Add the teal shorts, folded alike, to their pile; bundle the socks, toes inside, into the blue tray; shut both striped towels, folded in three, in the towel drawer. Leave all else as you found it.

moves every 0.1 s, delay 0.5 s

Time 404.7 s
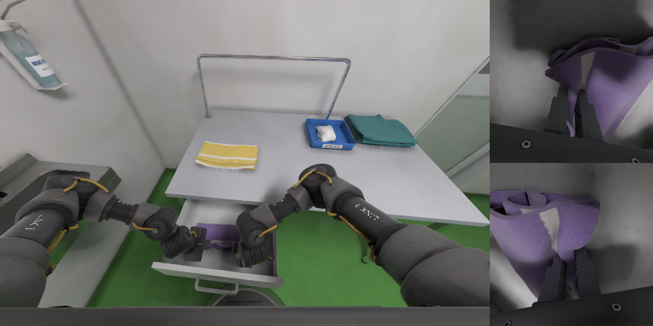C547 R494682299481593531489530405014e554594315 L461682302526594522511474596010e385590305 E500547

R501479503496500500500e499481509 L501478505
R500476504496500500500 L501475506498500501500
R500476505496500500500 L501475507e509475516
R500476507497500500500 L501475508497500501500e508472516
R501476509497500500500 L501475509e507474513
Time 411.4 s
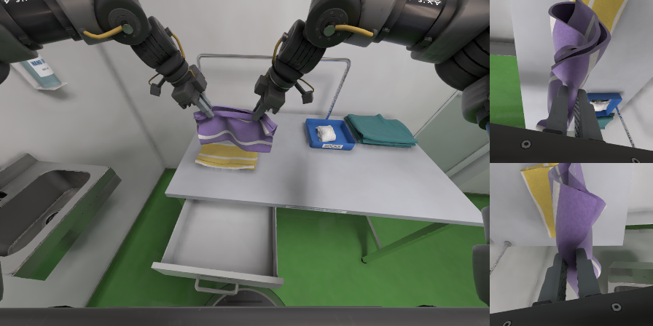C547 R508566362462588529489526404013e589509314 L474566366543588518511475596009e398508311 E500547

hold
hold
hold
hold
hold
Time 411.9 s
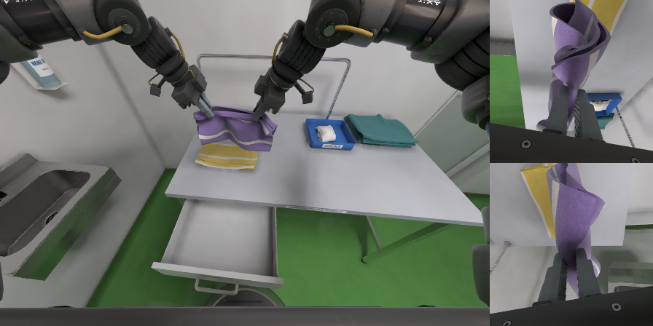C547 R508566362462588529489526404013e588509314 L474566366543588518511475596009e398508311 E500547

hold
hold
hold
hold
hold
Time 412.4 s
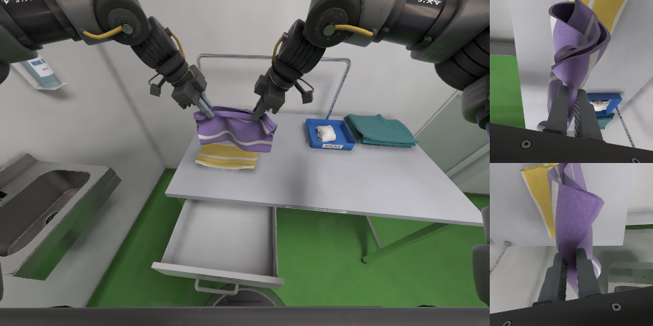C547 R508566362462588529489526404013e588509314 L474566366543588518511475596009e398508311 E500547

hold
hold
hold
hold
hold
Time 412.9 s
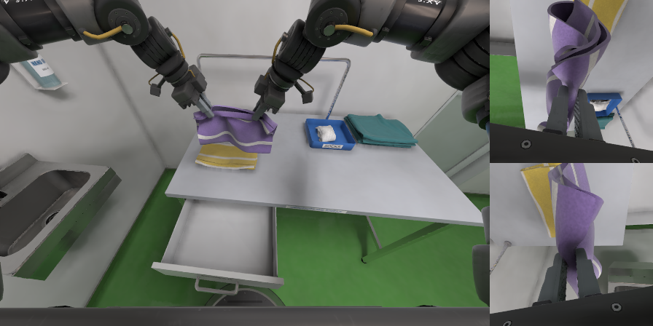C547 R508566362462588529489526404013e588509314 L474566366543588518511475596009e398508311 E500547

hold
hold
hold
R498507493499500499500 L498507493500500501500
R495515485497500498500 L496515485498500502500
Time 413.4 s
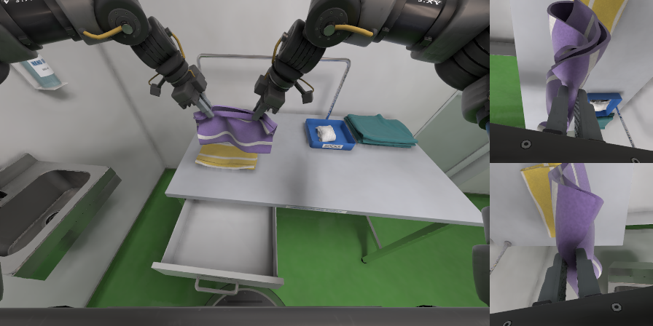C547 R508566362462588529489526404013e588509314 L474566366543588518511475596009e398508311 E500547

R492525475496500497500 L493524475497500503500
R491530470495500497500 L490529470496500503500e486509497
R491533466494500497500 L490533465495500504500e486509497
R491533465493500497500 L490534465495499504500
R492532464494501497500 L492533465495499504500
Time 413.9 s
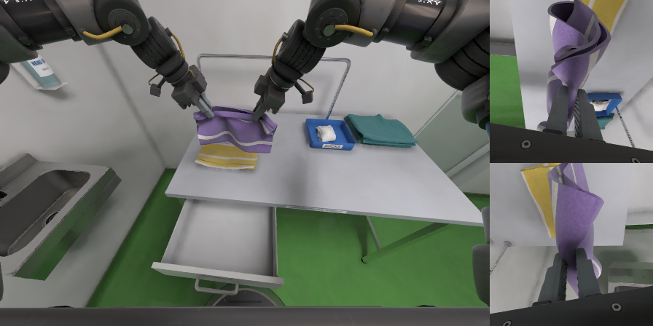C547 R507568361462588528489525404013e588510314 L473568365542589518511475596009e396509311 E500547

R493532465494501496500 L492532465495500504500
R493532464494500496500e487510506 L492532464494500504500
R492532464494500496500 L492532464494500505500
R493531463494500497500 L492532463495500505500
R494531463494501497500 L493531463495500505500e498510503
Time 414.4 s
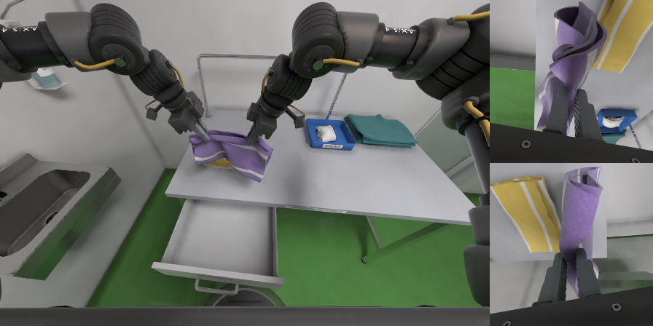C547 R503583346467592520489517402013e584517318 L469583350537592513511482598009e389515310 E500547

R494531464494500497500 L493530463494499504500e498510503
R493530463493500497500 L494530463494499503500
R494530463493500498500 L494530462494500503500
R495530462493500499500 L494530462493500502500
R496529462493500500500 L495529462493500502500
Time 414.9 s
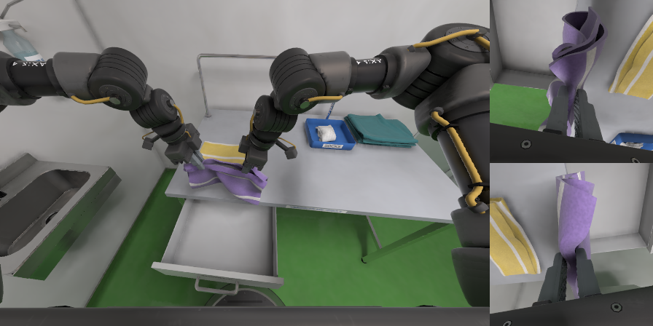C547 R499598328472595511489508401013e578523321 L465598332529595505512491599009e387521311 E500547

R497528461493500499500 L496528462493500502500
R497528460493500499500e484523504 L497528460493501502500e507518507
R497527461493500499500e484523503 L498527461493501502500
R498522468494500500500 L498522468494500502500
R499515477496500500500 L498515477495500501500
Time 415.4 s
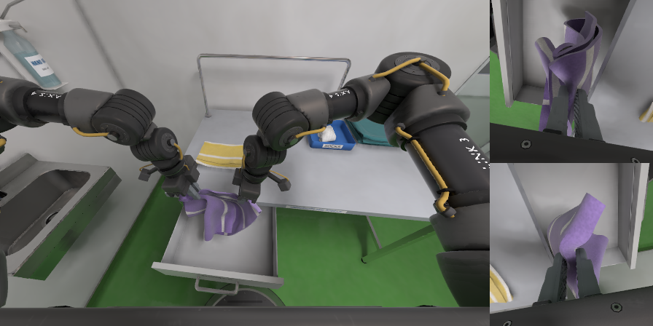C547 R496613310476597500489498401013e570534325 L462614314525597496511501599009e386529313 E500547

R500508487 L499508488497500501500
L500503495
hold
hold
hold
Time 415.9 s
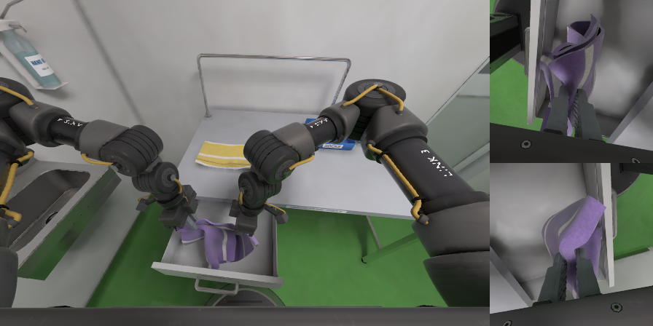C547 R494625294476597491489488401013e564543326 L460625298521597487511511599009e389536316 E500547

hold
hold
hold
R500503496499500500500 L500503496499500500500
R499507492 L499506492498500500500
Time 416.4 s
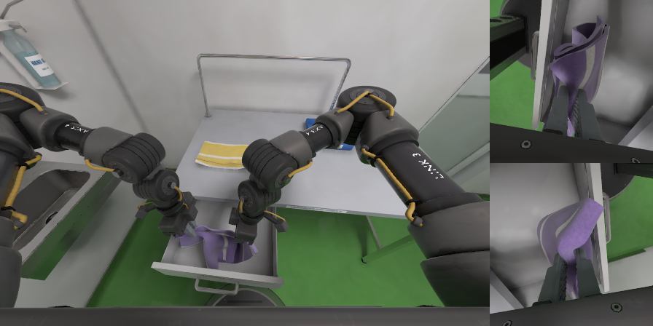C547 R494627291476597489489486402013e562545326 L460627295521597485511513598009e390539317 E500547

R498512488498500500500 L499511487497500500500
R498515486498500500500 L499514486497500500500
R498517486498500501500 L499516486497500500500
R499517488498500501500 L499516487497500500500
R499517491498500501500 L499517490497500500500
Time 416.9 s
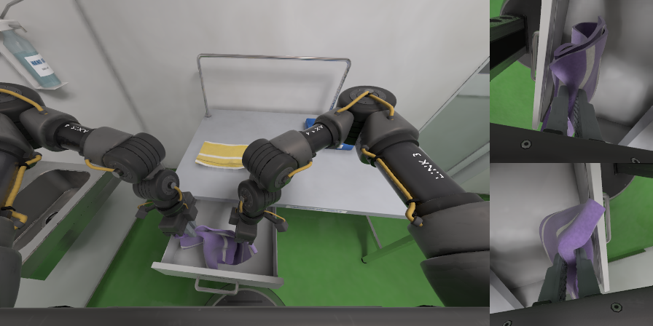C547 R494628290476596488489485402013e561546326 L460628294521597484511514598009e390540317 E500547

R499518493497500500500 L499518492
R500519495 L499518495498500500500
R500519497498500500500 L500518497498500500500
R500519500 L500519500
R501520502 L501519502
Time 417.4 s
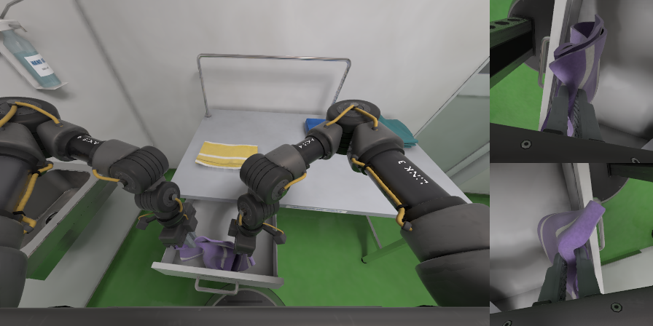C547 R493634284476596486489482402013e560553326 L459634288521596480511518598008e390546318 E500547

R501518505 L501518505499500501500
R501516508499500500500 L501516508498500501500
R501514512498500500500 L501514511
R502514515498500501500e512505499 L501513514498500500500
R502513516e511504499 L501513516498500500500
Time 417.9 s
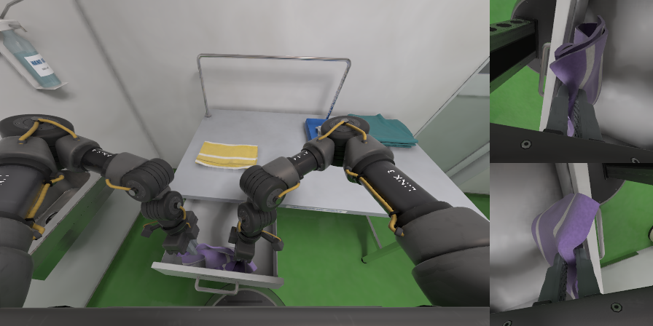C547 R493644282476595482489479403012e560563325 L459643286521595477512521597008e390555318 E500547

R502513516499500501500e509507498 L501513516
R502514514499500500500 L502514514
R501514514 L502514513
R501514514 L502515513e505505502
R501515514 L501515514
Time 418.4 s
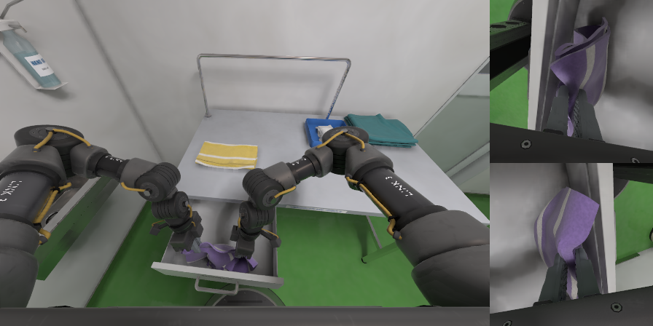C547 R493652287475595480489477403012e565569324 L460652291520595474511524596008e391562317 E500547

R502515513 L501515513
R502515512 L501514513
R501512510 L501512510
R501509507 L501509507
R500504504
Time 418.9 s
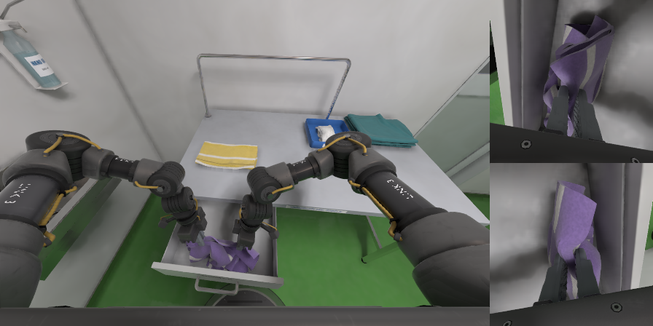C547 R494659295475595479489476404012e567573323 L460659298520594474511525596008e393565318 E500547

L500502501
L500500500
hold
hold
hold
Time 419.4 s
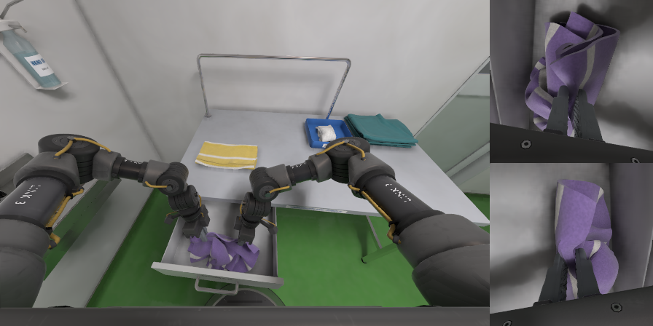C547 R495665299475594479489476404012e568576322 L461665303520594474511524596008e395568318 E500547

R500492497501500500500 L500492497501500500500
R500483494503500500500 L499483494502500500500
R499472492505500499500 L499472492504499500500
R499466491505500499500e492474506 L499465492505499500500
R499461493506499499500e491467507 L500461493506500499500
R500461496506499500500e493466506 L500461496506500499500
R500461499505500500500e494465505 L500461499505500499500
R500461501505500500500 L501461502505500499500
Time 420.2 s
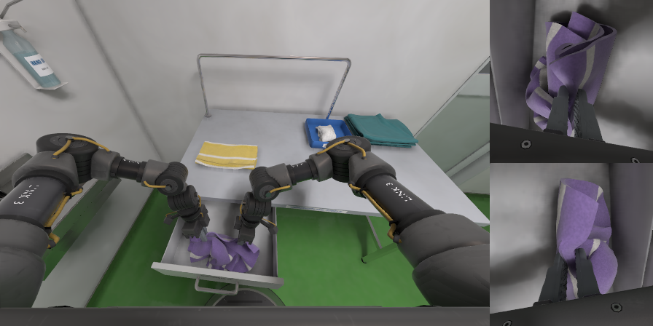C547 R495662299475595481489477403012e568574323 L461662302520595475511523597008e394566318 E500547

R501460503505500500500 L501460504505500499500
R501460504505500501500 L501460504505500498500e496464496
R501460505505500501500 L501459505505500498500
R501460505505500501500 L502459505505500498500
R501460505505500500500 L502460505504500498500
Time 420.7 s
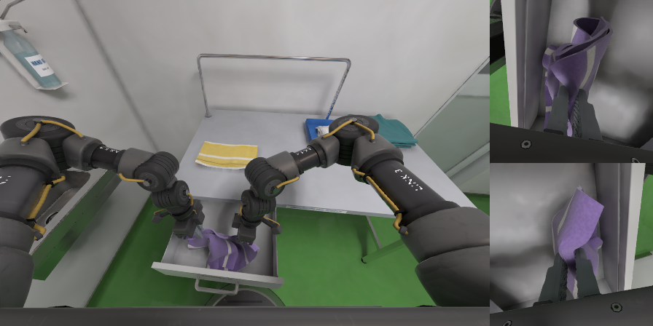C547 R494643296476597491489488401012e564556326 L461643300522597485511513599008e389551317 E500547

R502460506504500500500 L501461506504500499500
R502461507505500501500 L502461508505500498500
R503462509505500501500 L503461510506500498500
R503462511505500501500 L503462512505500498500
R503462514505500501500e512465489 L503462514505500498500e495471485
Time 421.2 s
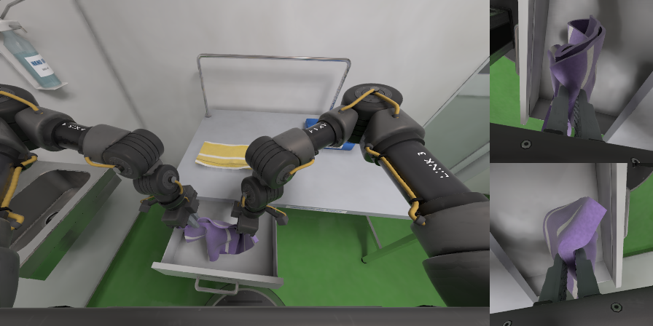C547 R495625298474597499489496401012e564542326 L461625302524597493511505599008e387537316 E500547

R503462516505500501500 L504462516505501498500e495472485
R504462518506500501500 L505462518506501498500e496475486
R504463519506499501500 L505463519506500498500e496480488
R505464521506499501500 L505463521506500497500e496481487
R504465521505500501500 L504465522505500497500
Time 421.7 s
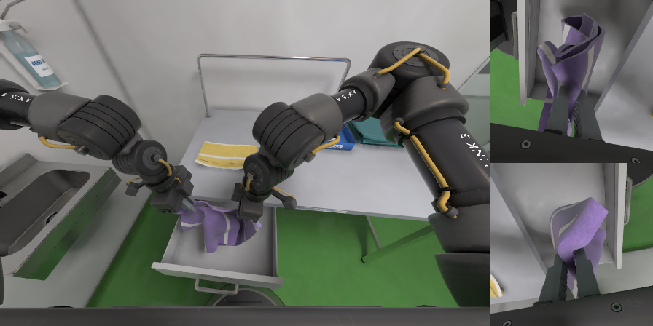C547 R496606302473596507489504401012e567525323 L462606306527596500511497599008e384522310 E500547

R504466522505500501500 L504466522506500498500
R504467522506500502500 L505467522506500498500
R505468524506499502500e516479485 L506467524506501497500
R506469525506500502500e516476483 L506469526506501496500
R505469527506500502500e515479484 L505470528506500496500
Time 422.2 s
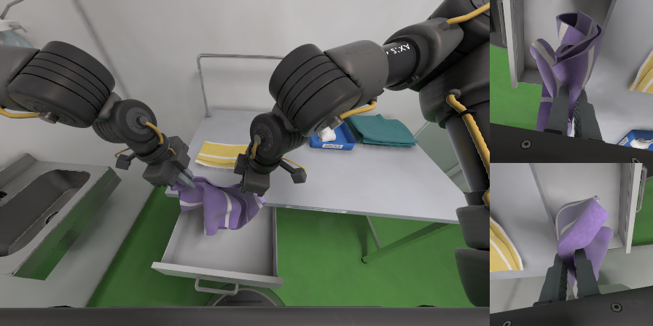C547 R498586312472594517490514402012e576508316 L464586316531595509511487598008e382509302 E500547

R505470529506499503500 L505470529506500496500
R505472529506499502500 L505472529506501497500
R505477525505500502500 L505477525505501498500
R504484518504500501500 L504484519504500498500
R502492509 L501492509
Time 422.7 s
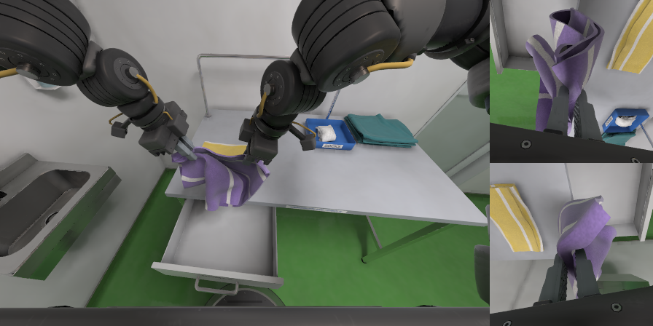C547 R500572322469592524490522403012e582500310 L467571326535592516511479597008e382505300 E500547

L500497503
R499499500
L500500500501500500500
hold
hold
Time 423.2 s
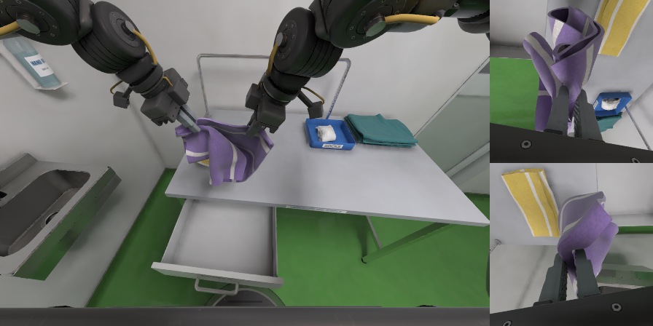C547 R503559334466589532489530405012e587496306 L469559339540589523511471595008e384502299 E500547

hold
hold
hold
hold
hold
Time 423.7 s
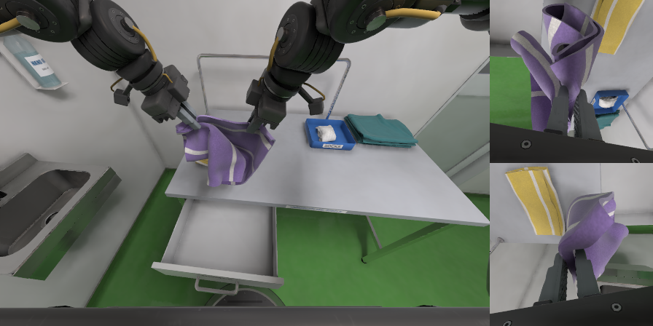C547 R503559335466588532489531405012e587496306 L469559339540588524511470595008e384502299 E500547

hold
hold
hold
hold
hold
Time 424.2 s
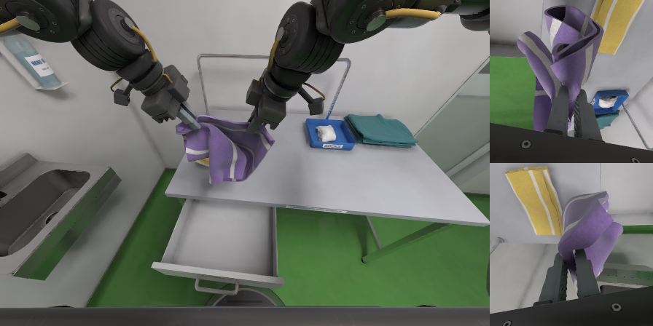C547 R503559335466588532489531405012e587496306 L469559339540588524511470595008e384502299 E500547

hold
B505500496
B518500484
B534499469
R502503506 L502502506 B546498455
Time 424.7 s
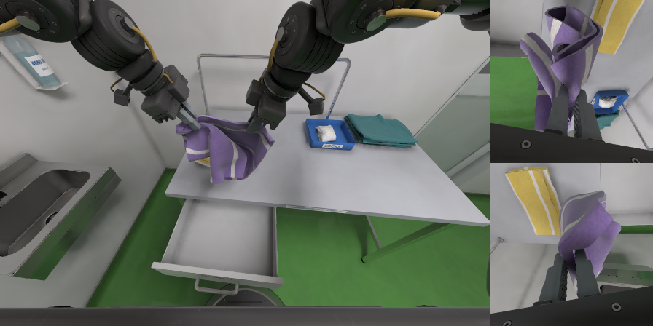C547 R503559335466588532489531405012e587496306 L469559339540588524511470595008e384502299 E500547

B551497450
L504501504 B548497454
R502499498 B537498465
B522499480
R497496492 L497497492
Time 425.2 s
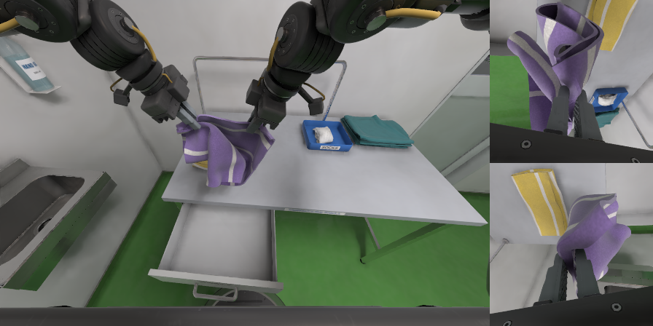C547 R503558336466588533490532406012e588496308 L469558340541588525510469594008e385502301 E500547

hold
hold
L500500501
hold
hold
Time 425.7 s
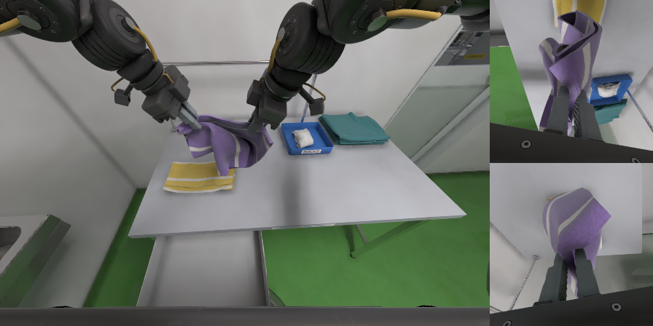C547 R503559335466588532489530405012e587496304 L469559339540589523510470595008e384501297 E500547

hold
hold
hold
hold
hold
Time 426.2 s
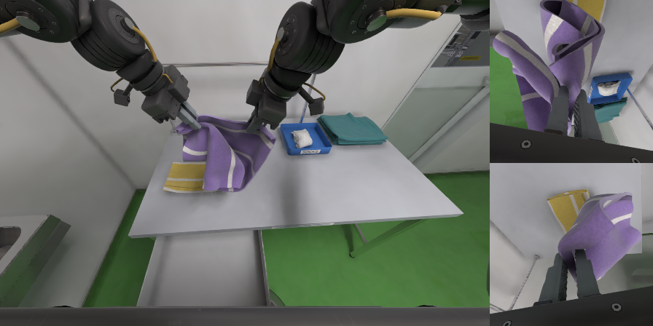C547 R503559335466588532489531405012e587496306 L469559339540588524510469595008e384502299 E500547

hold
hold
hold
hold
hold
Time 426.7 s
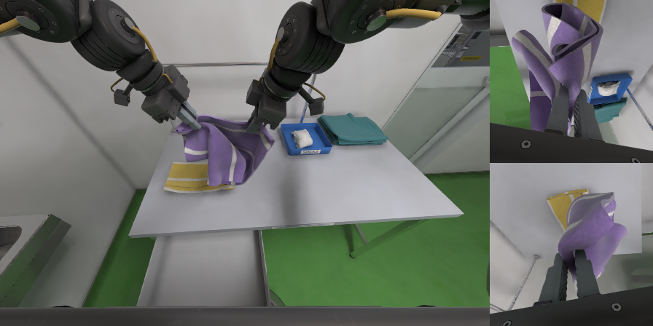C547 R503559335466588532489531405012e587496306 L469559340540588524510469595008e384502299 E500547

hold
hold
hold
hold
hold
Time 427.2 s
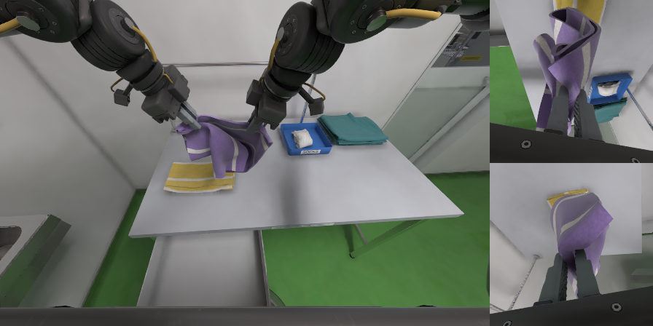C547 R503559335466588532489531405012e587496306 L469559340540588524510469595008e384502299 E500547

hold
hold
hold
hold
hold
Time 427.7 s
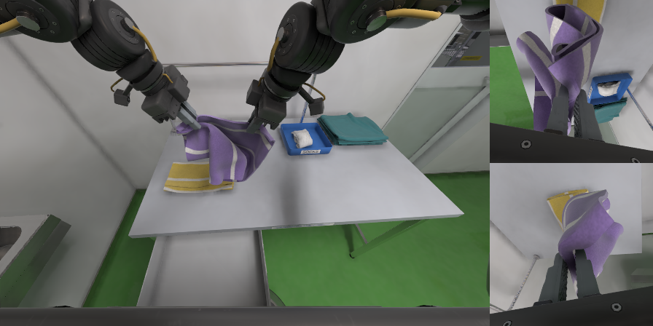C547 R503559335466588532489531405012e587496306 L469559340540588524510469595008e384502299 E500547

hold
hold
hold
hold
hold
